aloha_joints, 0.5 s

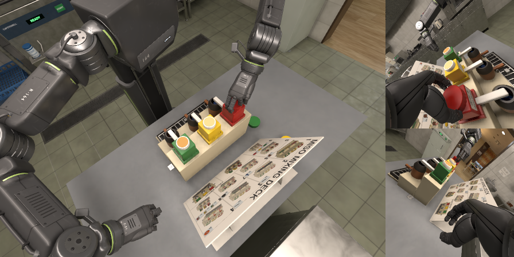R joints 81 83 -89 82 127 -72 -79, 449 -449 201, 0 0 -100, 34 94 0, 22, tips 13 22 104, 20 57 105, 6 56 105, -9 34 55, -18 33 50. L joints 105 31 -110 104 116 -41 -27, 460 -10 240, 0 0 -100, -3 100 0, 46, tips 13 -10 104, 20 -68 105, 5 -68 105, -8 -34 48, -18 -34 44. Torso joints 749. Base. Camera 607 -358 750, -35 33 -88, 80 60 -10
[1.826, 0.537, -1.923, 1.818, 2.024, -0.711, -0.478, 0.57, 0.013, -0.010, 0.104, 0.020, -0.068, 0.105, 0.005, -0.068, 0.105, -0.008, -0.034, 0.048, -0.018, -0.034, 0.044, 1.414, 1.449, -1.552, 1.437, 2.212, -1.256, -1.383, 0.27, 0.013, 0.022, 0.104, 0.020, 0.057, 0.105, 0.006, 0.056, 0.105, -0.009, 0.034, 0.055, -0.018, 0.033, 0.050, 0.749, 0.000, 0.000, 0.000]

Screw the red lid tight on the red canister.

[1.757, 0.526, -1.843, 1.746, 2.106, -0.830, -0.706, 0.39, 0.013, -0.034, 0.099, 0.019, -0.055, 0.103, 0.005, -0.055, 0.102, -0.008, -0.035, 0.047, -0.018, -0.034, 0.043, 1.414, 1.449, -1.552, 1.437, 2.212, -1.256, -1.382, 0.27, 0.013, 0.022, 0.104, 0.020, 0.057, 0.105, 0.006, 0.056, 0.105, -0.009, 0.034, 0.055, -0.018, 0.033, 0.049, 0.749, 0.000, 0.000, 0.000]
